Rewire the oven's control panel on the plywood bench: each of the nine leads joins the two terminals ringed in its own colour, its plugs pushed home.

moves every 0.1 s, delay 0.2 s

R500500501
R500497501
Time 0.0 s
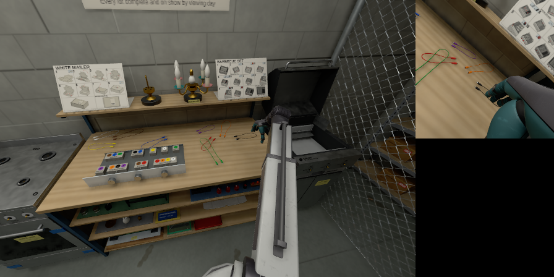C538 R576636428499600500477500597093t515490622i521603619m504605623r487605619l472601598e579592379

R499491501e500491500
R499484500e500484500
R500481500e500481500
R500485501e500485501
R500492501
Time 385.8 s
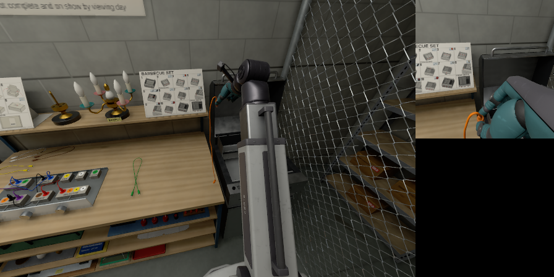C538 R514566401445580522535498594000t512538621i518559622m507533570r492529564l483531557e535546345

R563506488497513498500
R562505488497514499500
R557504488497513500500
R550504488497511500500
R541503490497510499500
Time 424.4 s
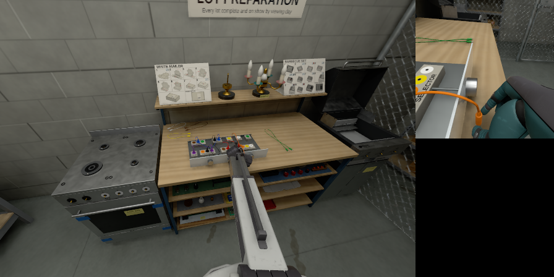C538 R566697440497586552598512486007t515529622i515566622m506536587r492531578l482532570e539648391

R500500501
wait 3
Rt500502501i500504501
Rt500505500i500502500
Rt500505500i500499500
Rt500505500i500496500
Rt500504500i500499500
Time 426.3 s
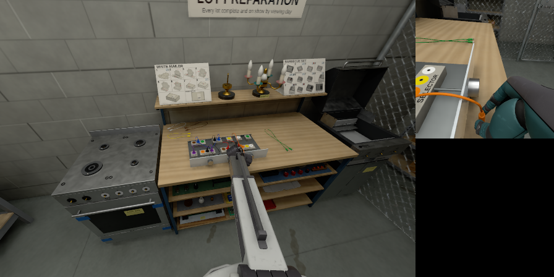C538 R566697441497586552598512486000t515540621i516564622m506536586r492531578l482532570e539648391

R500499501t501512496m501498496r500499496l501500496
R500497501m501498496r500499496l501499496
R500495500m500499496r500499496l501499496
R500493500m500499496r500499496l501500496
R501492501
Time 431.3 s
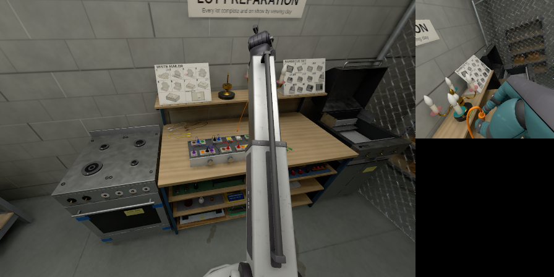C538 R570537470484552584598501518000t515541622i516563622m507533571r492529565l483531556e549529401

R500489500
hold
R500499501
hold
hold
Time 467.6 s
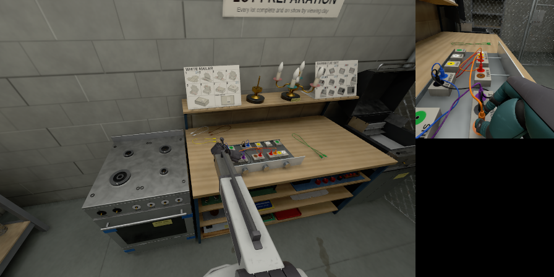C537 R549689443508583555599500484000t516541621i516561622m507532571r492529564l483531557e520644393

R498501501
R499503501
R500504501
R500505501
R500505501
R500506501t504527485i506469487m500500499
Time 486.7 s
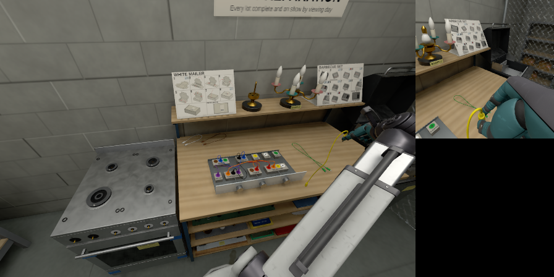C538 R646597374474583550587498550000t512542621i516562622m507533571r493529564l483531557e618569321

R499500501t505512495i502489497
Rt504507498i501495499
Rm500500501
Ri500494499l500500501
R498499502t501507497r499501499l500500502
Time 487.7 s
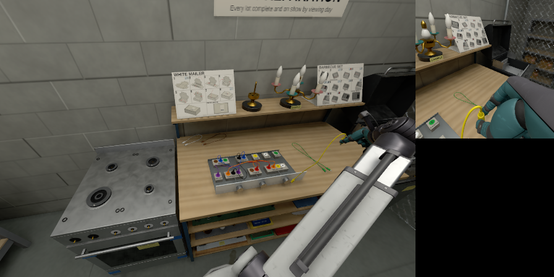C538 R646598374474583549587498550000t513541622i516563622m507533571r492530565l482531558e618570321

R493517518
R489523523
R488521530
R489516533t501510496i501492498l501500501
R492509527t501511496i501490498r500500499l501500500
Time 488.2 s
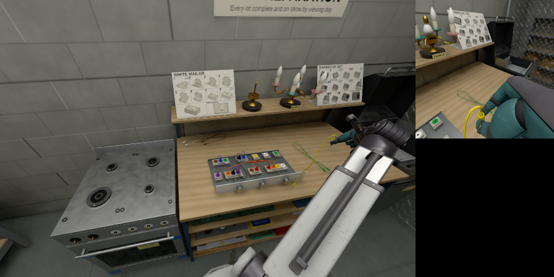C538 R642607384473583549587499550000t513541622i516563622m507533571r492530565l482531558e615577329

R495504518t502513495i502488497m500500499
R497501512t502511496i502490498r500499498l501500499
R497501510t502507498i501494499l501500500
R497501510m500499500r499500499l501500501
R497501510m500499501
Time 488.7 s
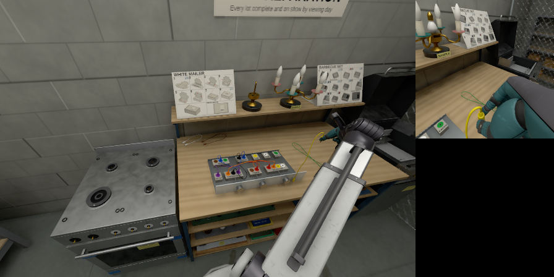C538 R640610393473583549587499550000t513542622i516563622m507533571r492529564l483531557e614579336

R498501509t502508497
R498501509
R498501510
R497501510
R497501510
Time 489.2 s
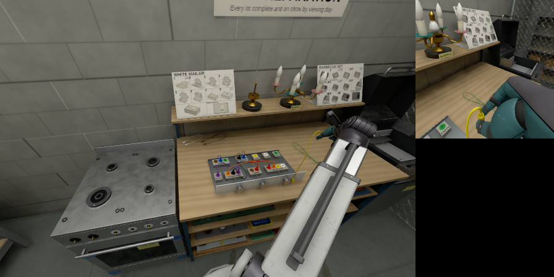C538 R639610398473583549587499550000t513541622i516563622m507533572r492529565l482531558e613580341

R497501510
R497501509
R497501509
R498501510
R497501511
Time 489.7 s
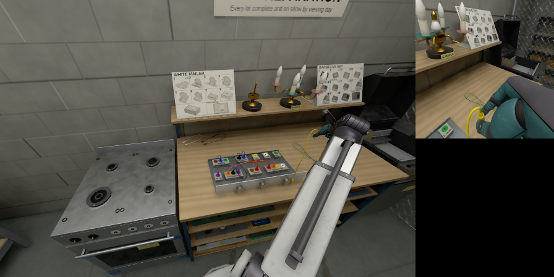C538 R637611403473583549587499550000t513541622i516563622m507533572r492529565l482531558e612580345

R497501512
R496502515
R495504523
R492507532500499500500
R490513542
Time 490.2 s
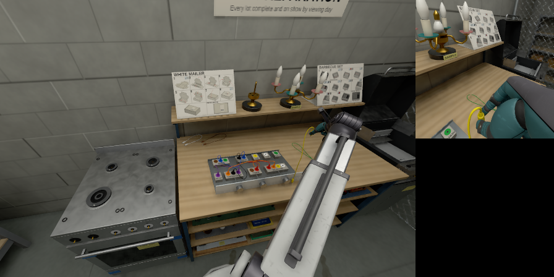C538 R636612409473583549587499550000t513541622i516563622m507533572r492529565l482531558e612580349

R487519549
R486525551t501509497i501493499m500500501l501500502
R486528550t501511495i501491498m501500500r500500499l501500501
R487533546t502512495i501490498m500500499l501500500
R487537542500500501500t502514494i501488497r500500498
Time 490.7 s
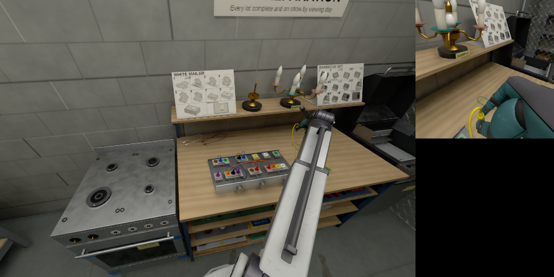C538 R630623435472583548586499551000t513541622i516563622m507533572r492529565l482530558e608589374

R486541538t503515494i502486497
R487545533t503516493i502484496m500500499
R488550524
R490551513
R495546490l501501500
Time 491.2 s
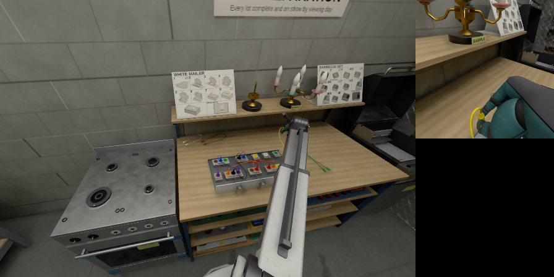C538 R624643452471583548586500551000t512541622i516562622m507533571r492529564l483530557e604603389

R500538469
R504527454500499500500t504514494i502489497
R506519448t504516493i502487497
R508516445t504517492i502486496
R507516448i502485496
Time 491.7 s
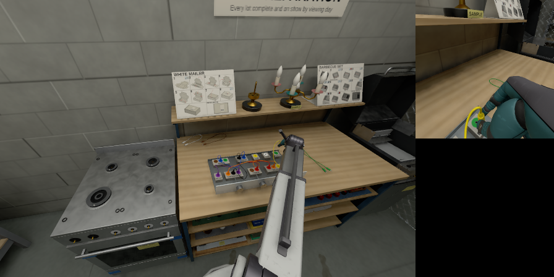C538 R623664440471582548586500551000t512542622i516563622m507533571r492529564l483531557e602623380

R505522460t503516493
R503527473
R502526487
R501521497
R499513501t503513495i502487497
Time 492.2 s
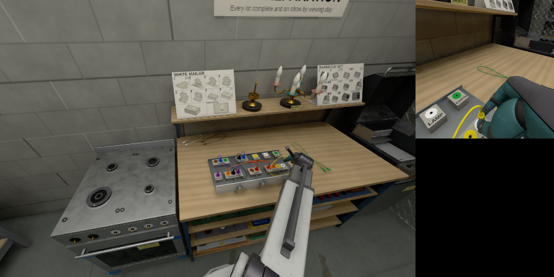C538 R626675418471582549586500551000t512542621i516563622m507533571r492529564l483531557e604632358

R499504501t503508497i501492498m500499499
Rt503506498i501494499m500499500l501500501
Rm500500501l501500502
Rt502507497r499500500
Rm500500501
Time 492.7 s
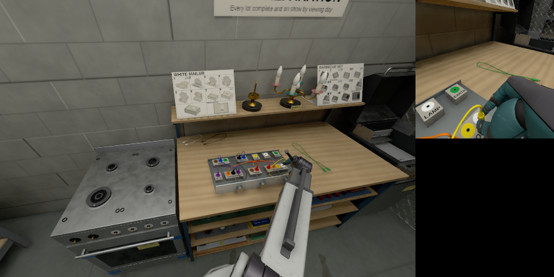C538 R626679417471583548586500551000t513542622i516564622m507533571r492529564l483531557e604637357

R499501502t501509496i501492498m500500501l501500502
R496505507502500502500t502514494i502487497r500500499l501500501
R493510512503500504500m500500499l501500500
R492513514503500505500r500500498
R492513513504500505500
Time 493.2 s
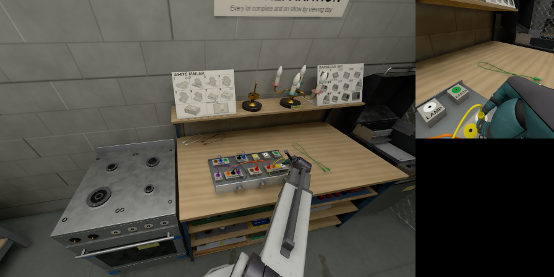C538 R625681419469581550586501551000t513542621i516563622m507533572r492529565l483531558e604637357

R495512509503500504500
R498511503
R500508501
R500505500
R500503501
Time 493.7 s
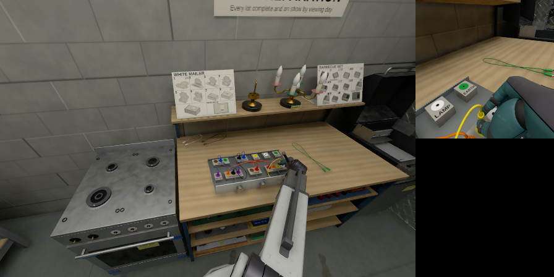C538 R622687424464577553586504551000t513542621i516563622m507533571r492529564l483531557e604645360

hold
hold
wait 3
R500500500
hold
hold
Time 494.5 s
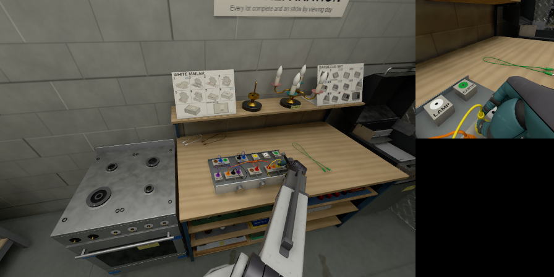C538 R623688424464577553586504551000t513542621i516563622m507533571r492529564l483531557e604645361

hold
R499502501
R499504500
R499504500
R499503501
R499504501t503512495i501488497m500499499l501500500
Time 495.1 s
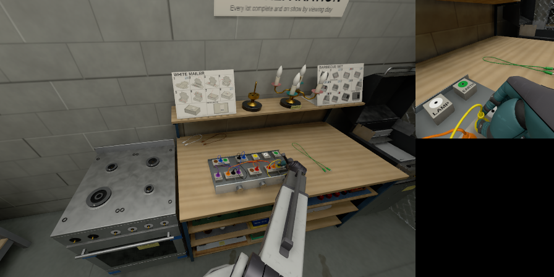C538 R623689423464577553586504551000t513542621i516563622m507533571r492529564l483531557e604646360

R499505501
R500506501t503515494i502485496
R499508501t503517493i503482495
R499508501t503520491i503479494
R499508502t502522489i503476492
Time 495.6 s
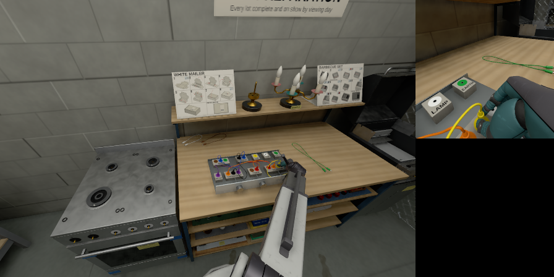C538 R623691423464577553586504551000t514542621i516563622m507533570r492529564l483531557e604648361

R499508502499500500500t502524487i503473490
Rt503526486i504473490
hold
Rt503525487
Rt502519491i501479493
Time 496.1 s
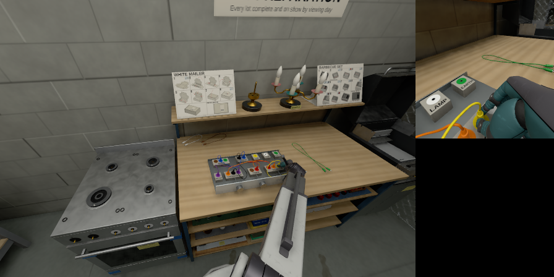C538 R623692423465577553586504551000t514543621i519562623m507533570r492529564l483531557e604649361

R498503502t501507497i500493498r500500499l501500500
R498502502t500499500i500501500r500500499l499500500
R499501502r499500500l500500501
R499501502r499500500l500500501
R499500502t500499500i500500501r500500501l501500500
Rt500498500i500502501r501500500
Rt500492500i499504501m500500504r500500503l501500504
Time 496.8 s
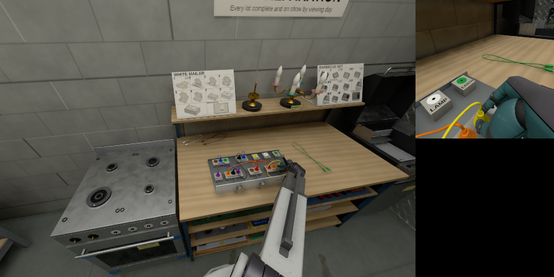C538 R623692423464577553586504551000t514540621i519565623m507532570r492529564l482531557e604649361

Rt501490500i498504500m500502510r499501506
Rt501492500i498501500m500503513l500501509
Ri498499500m500502510l500501505
R500498499t500498501m500502507r500500506l500500506
R505489493i499499500m499502504r500500505l501500505
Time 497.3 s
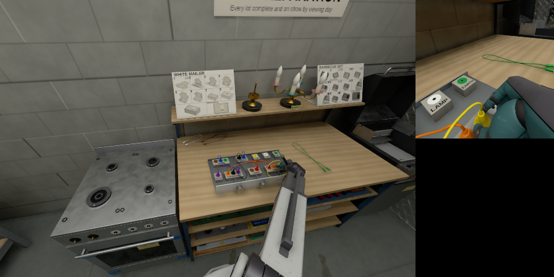C538 R622692423464577553586504551004t515531622i517569623m507534579r492530569l482530561e604649361

R510476486i499499500
R511459485499500499500m500501502r500501503
R512448484497499497500l500501502
R520454476491499493500r500501501
R528469466485499490500
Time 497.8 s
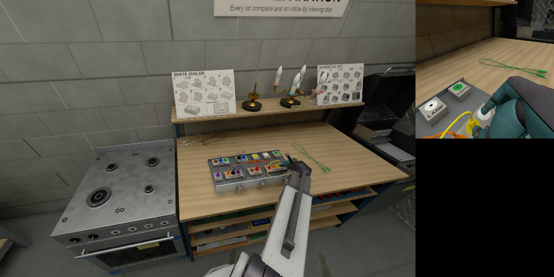C538 R627679418465578552586504551007t515529622i515567623m506536586r492530577l482531568e607635355

R531489458481499490500l500501501
R530506453478500491500l500501501
R526519451477501494500
R520528452478501496500l500501501
R514533459481501498500
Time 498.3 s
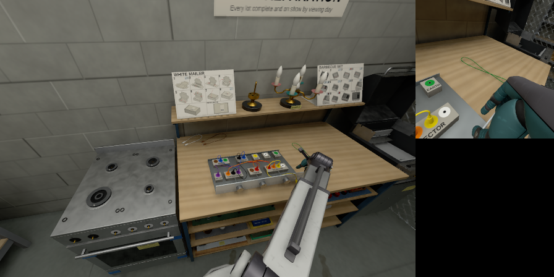C538 R640670398477593529586505551007t515529622i515567623m507536587r492531578l482532570e613623349

R508534469485501499500
R503530483491501500500
R501524494
R500514499
R499504500499500499500
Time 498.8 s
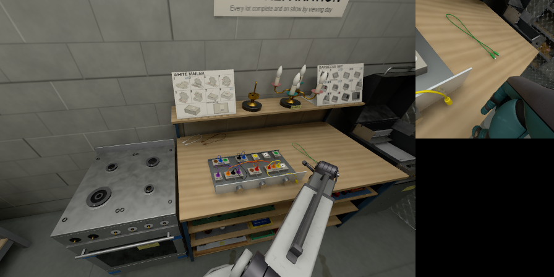C538 R647686378480598502587517547007t515529622i515567623m507536587r492531578l482532570e617630344

hold
R499500501
R499501503501500500500
R496504508505501496500
R494508513509502492500
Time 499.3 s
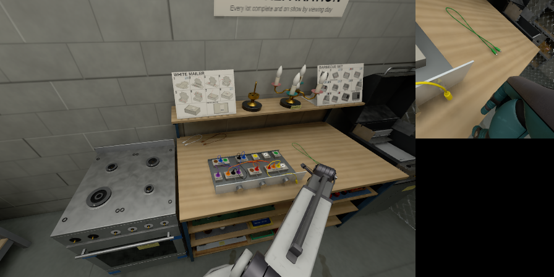C538 R647689378481598501587517546007t515529622i515567623m507536587r492531578l482532570e617633344

R492509515511502491500
R492509515512502490500
R492509516512501490500
R492509516512501490500
R493509516512502490500
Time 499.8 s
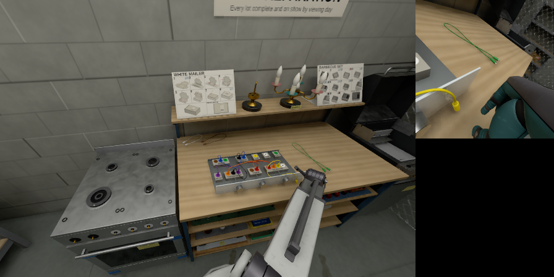C538 R645693385496598518589496545007t515529622i515567623m507536587r492531578l482532570e607642342

R492509515512502491500
R493507513508501495500
R495504511
R497502509
R498502506
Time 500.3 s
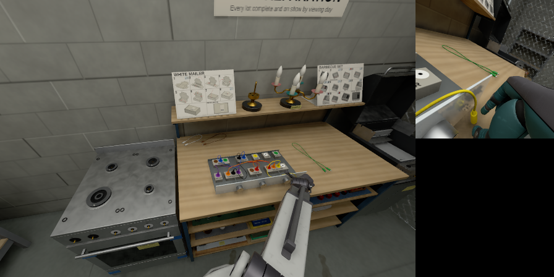C538 R642697392509593535589476540007t515529622i515567623m507536587r492531578l482532570e600651342

R498502504
hold
R499500502
hold
hold
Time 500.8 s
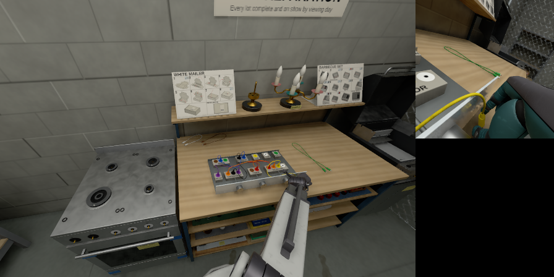C538 R641698395509593536589476540007t515529622i515567623m507536587r492531578l482532570e599652344

hold
Rt500505499i500496499
Rt500506499i501495499
Rt500506500i500497500
Rt500504500i500501500
Rt500503500
Rt500504500i500499500
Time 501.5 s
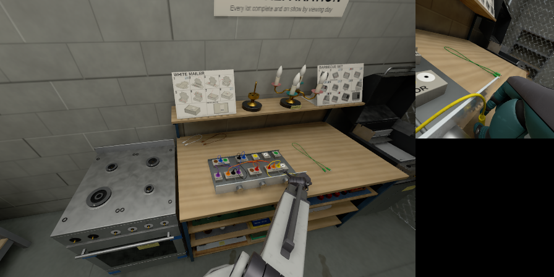C538 R641698395509593536589476540000t515535622i516563622m507536587r492531578l482532570e599652345

Rt500504500i501496499
Rt500504500i501495499
Rt500501499i500499500
Rt501506497i500496499m500499498r500500498l501500499
Rt501511495i501491498m500498496r500499496l501499496
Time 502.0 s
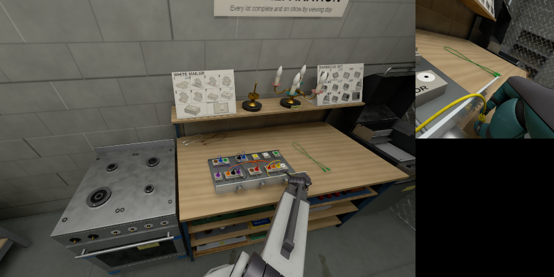C538 R641698395509593536589476540000t515538623i516562622m507537587r492531578l482532570e599652345

Rt502512495i502488497m500498496l502499496
Rt501511496m500498496r500499496l502499496
R500498501m500498496r500499496l502500496
R500496501m500498496r500499496l501499496
R499494501m500498496r500499496l501499496
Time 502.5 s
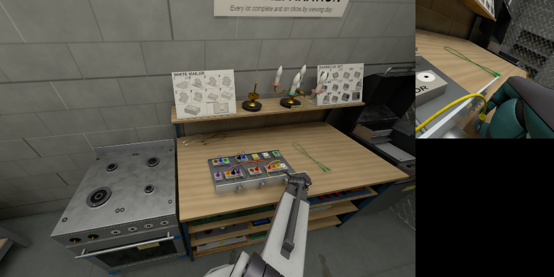C538 R641698395509593536589476540000t515539621i516561622m506535584r492530574l483531565e599652345

R499493501m500499496r500499496l500499496
R499491501m500499496r500499496
R500493501m500499496r500499496l500500498
Rm500499496r500499496l500501498
Rm501499496r500500496
